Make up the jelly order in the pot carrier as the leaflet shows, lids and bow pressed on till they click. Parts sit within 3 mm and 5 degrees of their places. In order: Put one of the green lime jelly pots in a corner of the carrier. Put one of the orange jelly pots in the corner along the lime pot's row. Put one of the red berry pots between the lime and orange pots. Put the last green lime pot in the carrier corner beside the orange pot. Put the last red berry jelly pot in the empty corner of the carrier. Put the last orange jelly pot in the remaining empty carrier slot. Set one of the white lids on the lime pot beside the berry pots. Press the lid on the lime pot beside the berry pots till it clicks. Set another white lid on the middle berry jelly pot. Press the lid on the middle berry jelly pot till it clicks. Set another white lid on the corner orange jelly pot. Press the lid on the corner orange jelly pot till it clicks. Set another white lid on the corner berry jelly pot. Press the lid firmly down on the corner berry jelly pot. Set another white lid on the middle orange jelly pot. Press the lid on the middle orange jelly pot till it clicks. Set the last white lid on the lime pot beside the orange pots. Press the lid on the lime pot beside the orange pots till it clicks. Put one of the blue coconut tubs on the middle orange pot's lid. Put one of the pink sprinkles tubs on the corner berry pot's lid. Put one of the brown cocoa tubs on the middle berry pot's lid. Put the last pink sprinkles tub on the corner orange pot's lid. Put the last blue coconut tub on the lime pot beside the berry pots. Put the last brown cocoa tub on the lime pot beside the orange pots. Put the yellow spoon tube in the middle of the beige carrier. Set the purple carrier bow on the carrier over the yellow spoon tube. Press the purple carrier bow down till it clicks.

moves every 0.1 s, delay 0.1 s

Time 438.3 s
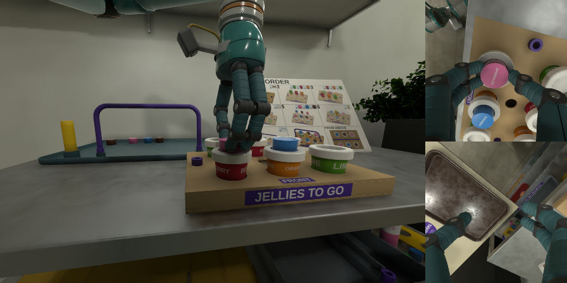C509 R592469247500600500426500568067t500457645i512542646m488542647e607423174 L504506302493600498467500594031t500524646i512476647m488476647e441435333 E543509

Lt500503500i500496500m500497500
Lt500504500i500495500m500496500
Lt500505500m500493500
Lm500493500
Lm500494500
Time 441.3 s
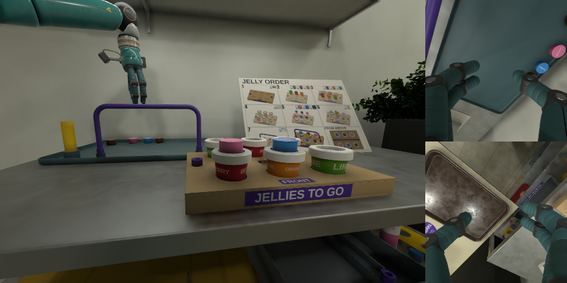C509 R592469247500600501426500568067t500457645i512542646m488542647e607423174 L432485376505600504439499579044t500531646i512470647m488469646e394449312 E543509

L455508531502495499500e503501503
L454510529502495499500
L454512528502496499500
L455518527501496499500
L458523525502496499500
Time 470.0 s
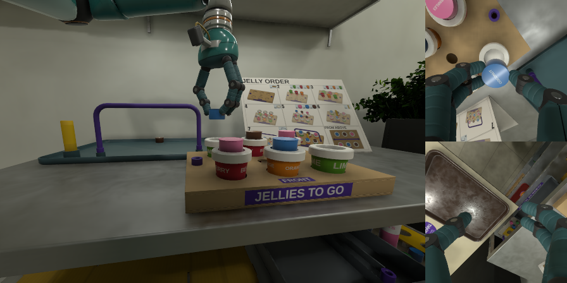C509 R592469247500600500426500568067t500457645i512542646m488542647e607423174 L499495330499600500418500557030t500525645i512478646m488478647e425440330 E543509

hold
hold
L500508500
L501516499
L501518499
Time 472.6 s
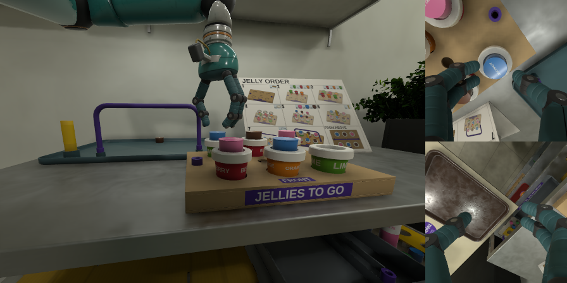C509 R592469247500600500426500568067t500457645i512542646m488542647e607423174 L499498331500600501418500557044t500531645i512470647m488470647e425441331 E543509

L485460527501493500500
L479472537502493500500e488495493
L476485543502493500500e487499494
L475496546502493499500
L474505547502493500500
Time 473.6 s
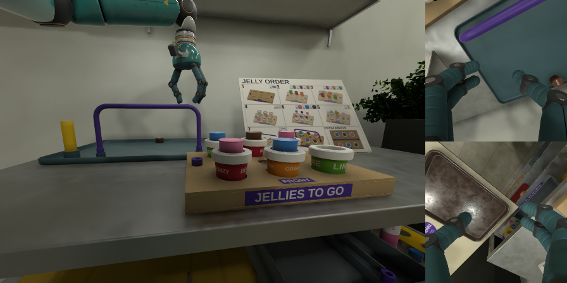C509 R592469247500600501426500568067t500457645i512542646m488542647e607423174 L476485372501600506406499534044t500531645i512470647m488470647e416443327 E543509

L470517543503493500500
L469518542503493500500
L469519540503493500500
L467520537502493500500e506504504
L465522535502493499500e507502504
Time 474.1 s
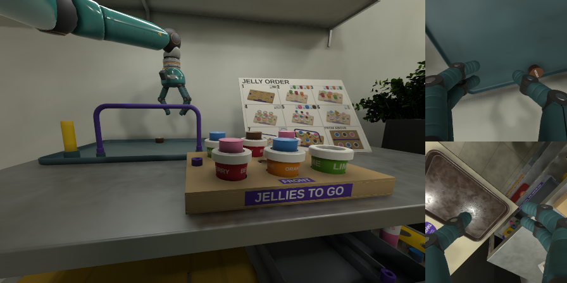C509 R592469247500600501426500568067t500457645i512542646m488542647e607423174 L460494395501600509402499521044t500531645i512470647m488470647e417446328 E543509

L464524533503493499500e506506505
L464526531503493500500
L468527526502494500500
L476526520502495500500
L485519512502497500500
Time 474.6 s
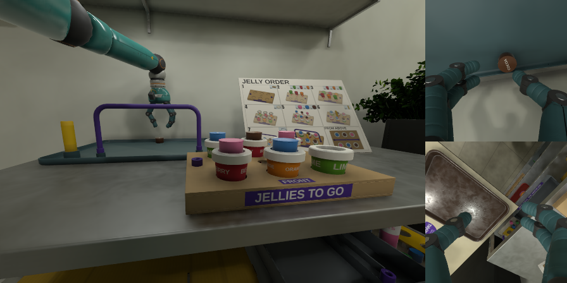C509 R592469247500600501426500568067t500457645i512542646m488542647e607423174 L441507412501599512400500509044t500531645i512470647m488470647e422450332 E543509

L494509505
hold
hold
hold
L500510500500499500500
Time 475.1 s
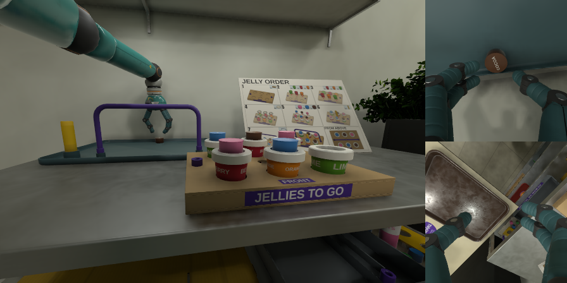C509 R592469247500600501426500568067t500457645i512542646m488542647e607423174 L437512415501599514400500506044t500531645i512470647m488470647e424453333 E543509

L499520500
L500521499
L500515500
L500508500
hold
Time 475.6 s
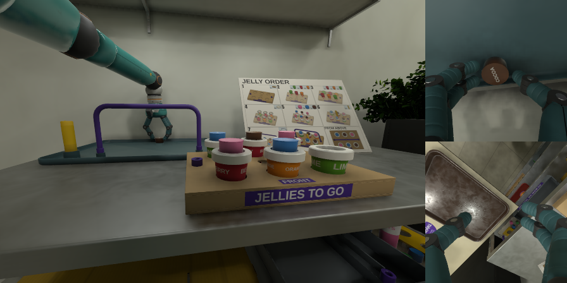C509 R591469247500600500426500568067t500457645i512542646m488542647e607423174 L437521415500599514400500505044t500531645i512470647m488470647e423455334 E543509

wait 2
L500500500t500495500i500505500m500506500
hold
Lt500495500i500505500m500506500
Lt500495500i500505500m500506500
Lt500495500i500505500m500506500
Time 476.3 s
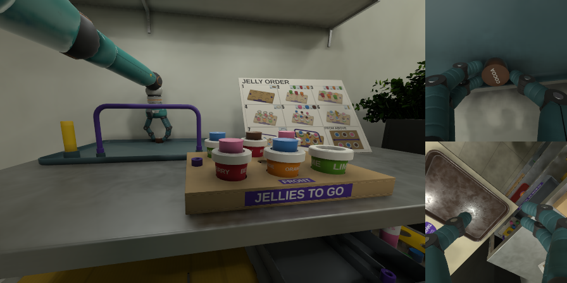C509 R592469247500600500426500568067t500457645i512542646m488542647e607423174 L437521415500599514400500505034t500526645i512475646m488475647e423455334 E543509

Lt500501500i500505500m500501500
Lt500497499i500501500m500503499
Lt500493498i500503499m500505498
L503495498t500491497m500505498
L510485493i500504499m500506499
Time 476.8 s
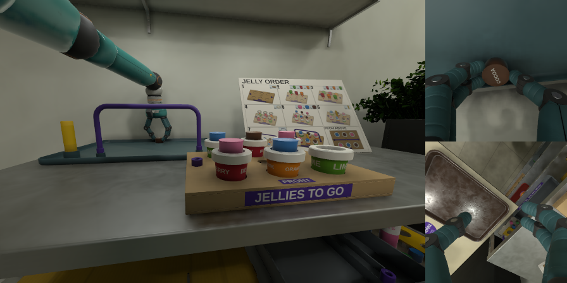C509 R592469247500600500426500568067t500457645i512542646m488542647e607423174 L437521415500599514400500505031t500525646i512477647m488477647e423455334 E543509

L522478486500502500500t500493498i500505498m500506498
L534479478500506500500m500507498
L542482472500509500500
L545485470500511500500
L545488470499511500500
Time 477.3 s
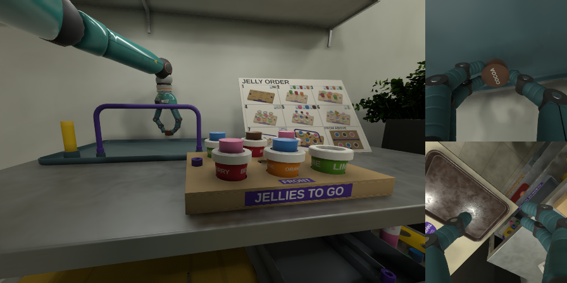C509 R591469247500600500426500568067t500457645i512542646m488542647e607423174 L453511404502599514401499515030t500524645i512477646m488478647e418450330 E543509

L546489470499510499500
L546489468500510499500e504493500
L544490467500510500500e506491500
L542490465499510500500e508494502
L541490463499510500500
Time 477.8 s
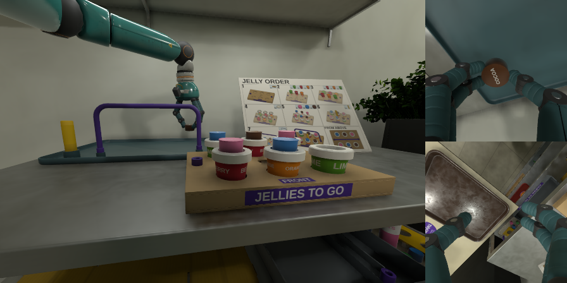C509 R592469247500600500426500568067t500457645i512542646m488542647e607423174 L477505387504599514406499534030t500524645i512477646m488478647e419446329 E543509

L541491462499511500500
L540491462499511499500
L539492461499510499500
L538492459500510500500
L537492459500510500500
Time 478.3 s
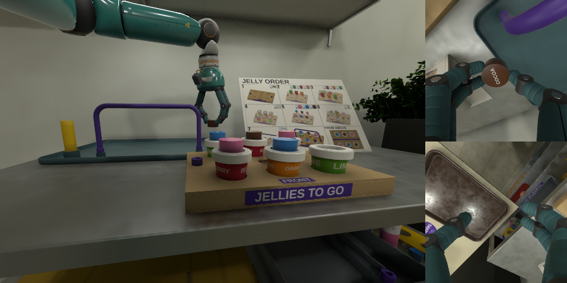C509 R592469247500600500426500568067t500457645i512542646m488542647e607423174 L499500366507599512414500551030t500524645i512477646m488478647e425444331 E543509

L536492458499510500500e522491504
L535492458499510500500
L535492457500511500500
L535493456499511500500
L535493456499510500500
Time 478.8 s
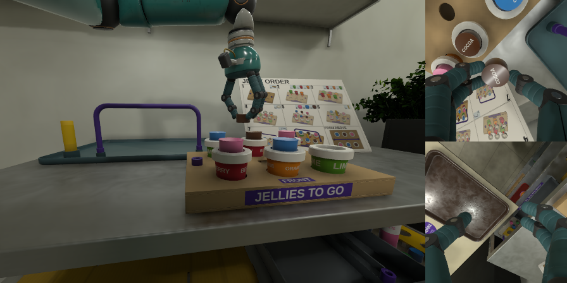C509 R592469247500600500426500568067t500457645i512542646m488542647e607423174 L518495343509599511426499567030t500524645i512477646m488478647e437440334 E543509

L535493457500510499500e534490500
L535494456500510499500e536490498
L534497456499510500500e539493497
L534500456499510500500e542495495
L531504461500510500500e536497495
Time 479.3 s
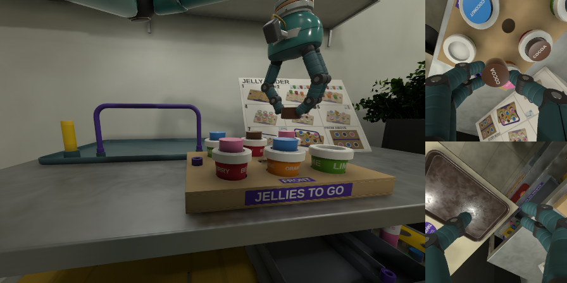C509 R592469247500600500426500568067t500457645i512542646m488542647e607423174 L537493320511599509440499580030t500524645i512477646m488478647e457436334 E543509

L523513470500508500500e529502496
L514514482499506499500e517504498
L506508493
hold
hold
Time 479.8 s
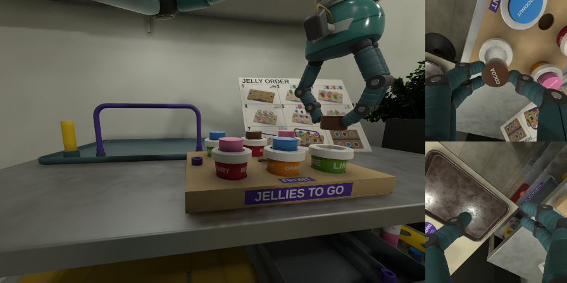C509 R592468247500600500426500568067t500457645i512542646m488542647e607423174 L546497308512599507449500586030t500524645i512477646m488478647e470436332 E543509

hold
L498507499
L497515499
L498517499
L499514500
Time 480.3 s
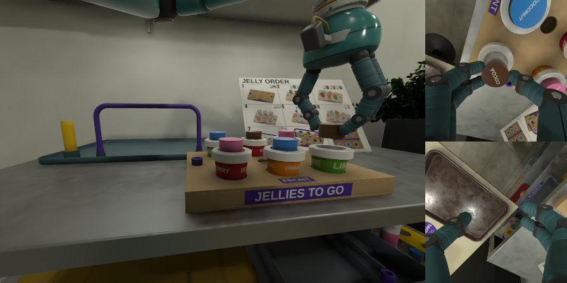C509 R592469247500600501426500568067t500457645i512542646m488542647e607423174 L546501308512599507449500586030t500524645i512477646m488478647e470437333 E543509

L499511500
L500509500
L500505500
L500502500
hold
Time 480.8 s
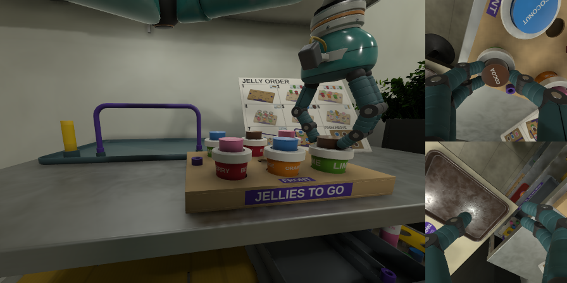C509 R592469247500600500426500568067t500457645i512542646m488542647e607423174 L545506308512599507449500586030t500524645i512477646m488478647e471440334 E543509

hold
Lt500497499i500503499m500502499
Lt500501500i500500501m500501500
Lt500502500i500498500m500499500
Lt500502500i500497500m500497500
Lt500503500i500496500m500496500
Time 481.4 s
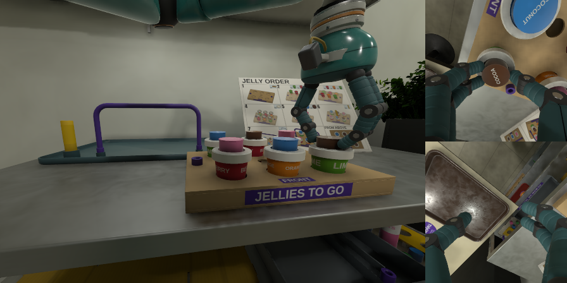C509 R592469247500600500426500568067t500457645i512542646m488542647e607423174 L545506308512599507449500586033t500526645i512476647m488477647e471440334 E543509

Li500497500
Lm500496500
hold
L500492500i500499500
L499479500
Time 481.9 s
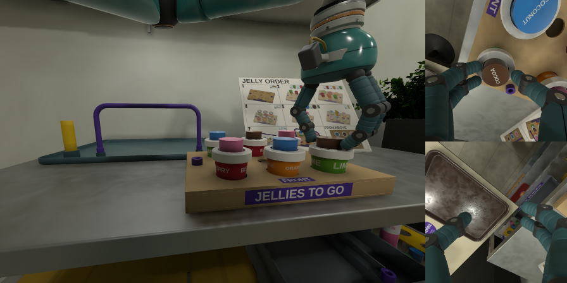C509 R592469247500600500426500568067t500457645i512542646m488542647e607423174 L545506308512599507449500586040t500529645i512473646m488472647e471440334 E543509

L493467504500503500500
L482461510500509499500
L470464516500514499500
L461472520500516499500
L456481523500516499500e445499500
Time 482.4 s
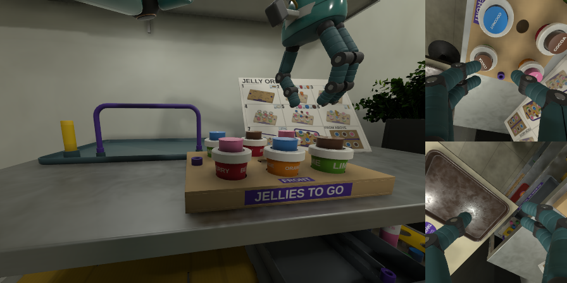C509 R592469247500600501426500568067t500457645i512542646m488542647e607423174 L536488313515599505462501592040t500529645i512472647m488471647e460435334 E543509

L453488525499515499500
L452492525499515498500
L452496525500516499500
L452498525500516499500
L451498524500516499500
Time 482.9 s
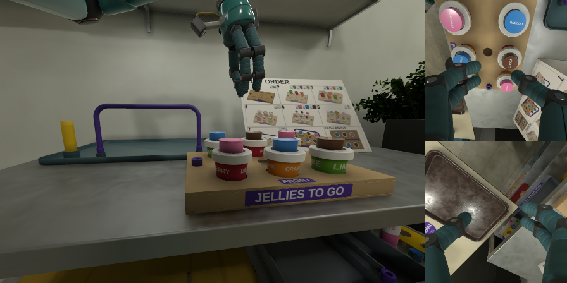C509 R592469247500600501426500568067t500457645i512542646m488542647e607423174 L510483326518598499490502600040t500529645i512472647m488471647e429439331 E543509

L450498523500516499500
L450498522500515499500
L450498520499515499500
L449498519500516499500
L449498517500516499500
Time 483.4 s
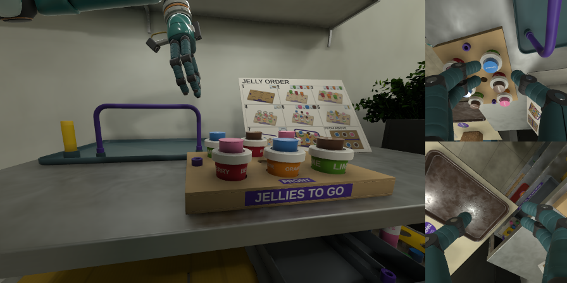C509 R592469247500600501426500568067t500457645i512542646m488542647e607423174 L483482337520598492519504598040t500529645i512472647m488471647e405444320 E543509

L448497515500516499500e474509478
L447498513500516499500e477511479
L447498512500516499500
L447498509500516499500
L447497506500516499500
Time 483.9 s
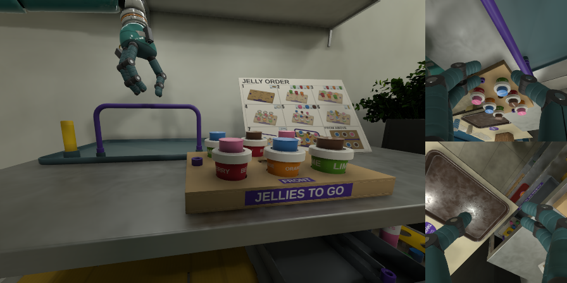C509 R592469247500600500426500568067t500457645i512542646m488542647e607423174 L455481344520597486547503588040t500529645i512472647m488471647e391448307 E543509

L446499504499516499500
L446499502499516499500e488494477
L446500500500516499500e490485474
L446502499500516499500e493482475
L447507499500516499500e496482478
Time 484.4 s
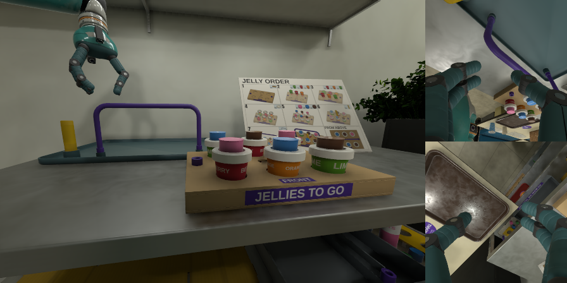C509 R592469247500600500426500568067t500457645i512542646m488542647e607423174 L425480345518596479571502570040t500529645i512472647m488471647e383447295 E543509

L449513500500516499500e499481482
L458519500500515499500e501483487
L472525500500512499500e501491493
L485522500501508500500e499499498
L494511500
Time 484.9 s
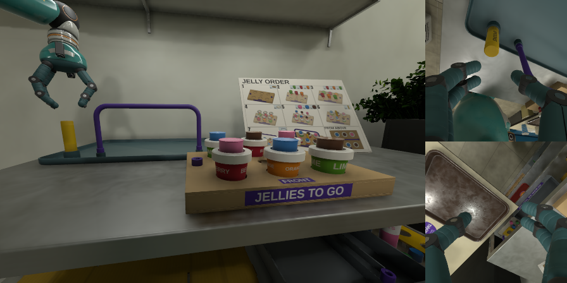C509 R592469247500600500426500568067t500457645i512542646m488542647e607423174 L404490345515595474586500551040t500529645i512472647m488471647e383439287 E543509

hold
L500500500500501500500
hold
hold
L498512503
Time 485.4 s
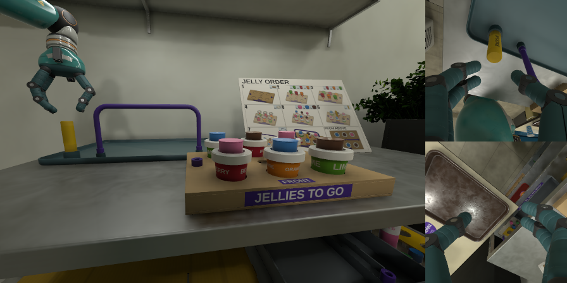C509 R592469247500600500426500568067t500457645i512542646m488542647e607423174 L403492345514596474588500548040t500529645i512472647m488471647e382439286 E543509

L496523505
L496525504
L498520502
L500512500
hold
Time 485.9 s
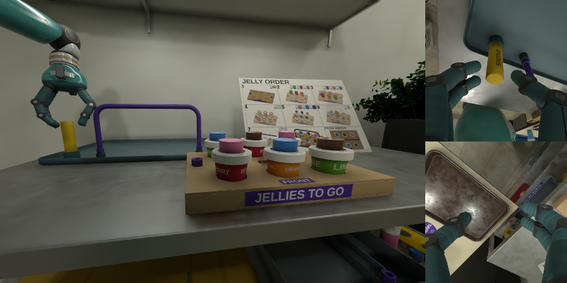C509 R591469247500600500426500568067t500457645i512542646m488542647e607423174 L402502346515595474588500548040t500529645i512472647m488471647e383440288 E543509

L500500500
hold
Lt500496500i500504500m500504500
Lt500495500i500505500m500505500
Lm500505500
Lt500496500i500505500m500505500
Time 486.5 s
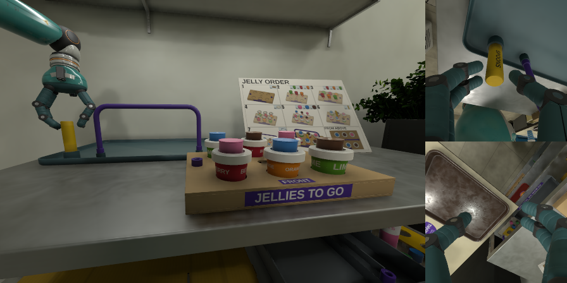C509 R591469247500600500426500568067t500457645i512542646m488542647e607423174 L402502346514596474588500548033t500525645i512476646m488475647e382440288 E543509

Lt500496500i500505500m500505500
Lt500496500i500505500m500505500
Lt500496500i500505500m500505500
Lt500496500i500505500m500505500
Lt500496500i500505500m500505500
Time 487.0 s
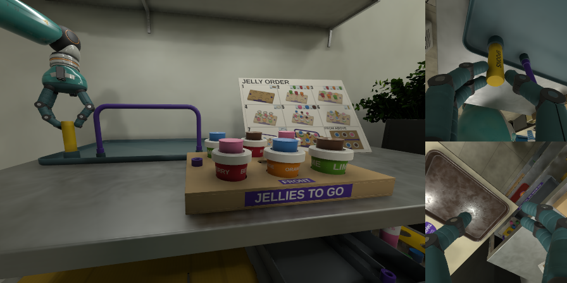C509 R591469247500600500426500568067t500457645i512542646m488542647e607423174 L402502346515596474588500548021t500520645i512482647m488482647e382440288 E543509

Lt500501500i500505500m500501500
Lt500499500i500501500m500502499
Lt500490497i500506498m500508497
Lt500481492i500511495m500514495
hold
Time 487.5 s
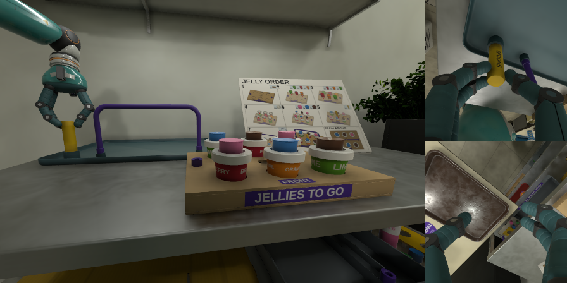C509 R591469247500600500426500568067t500457645i512542646m488542647e607423174 L402502346515596474588500548017t500518646i512486647m488483647e382440288 E543509

L500499500i500512495m500515495
L500491500t500484494
L500483500
L500477500e501499501
L503474498499499500500e501499501
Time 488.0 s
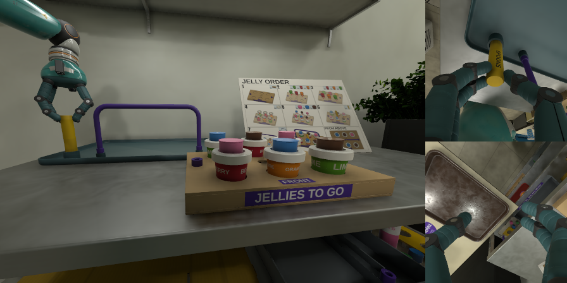C509 R591469247500600500426500568067t500457645i512542646m488542647e607423174 L402497346514596474588500548015t500517645i512486646m488483647e383440287 E543509

L517473490495498500500e502497502
L532474482491496499500e505490502
L543479480492495499500t500483493i500512495m500516494e507486501
L548484482494495499500t500481491i500514494m500518493
L550488484497494499500t500479490i500516493m500519492
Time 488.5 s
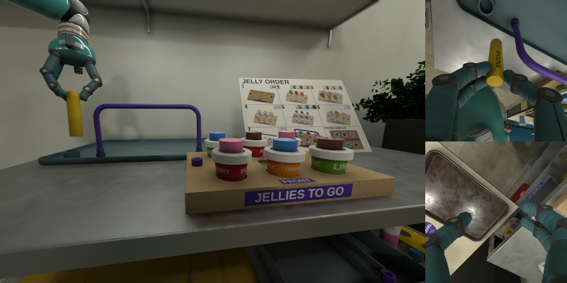C509 R592469247500600500426500568067t500457645i512542646m488542647e607423174 L416484339517593466584504553015t500517645i512486646m488483647e384436288 E543509

L551491486499493499500t500478489m500520491
L552492488500493499500
L553493489500493499500
L553494489501493500500e506502515
L552495489502493500500e508504518
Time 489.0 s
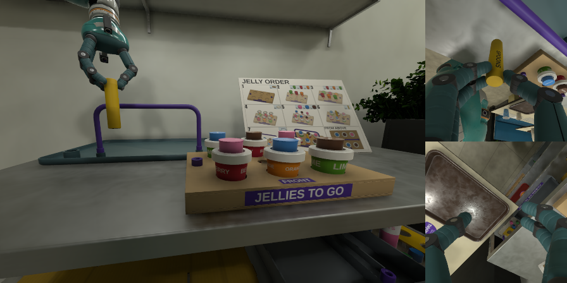C509 R592469247500600500426500568067t500457645i512542646m488542647e607423174 L444479332521592468577505563014t500516645i512486646m488484647e387433291 E543509

L552495489502494499500
L552495489501494500500
L553495489501493500500
L553497489501493500500
L553498489501493500500
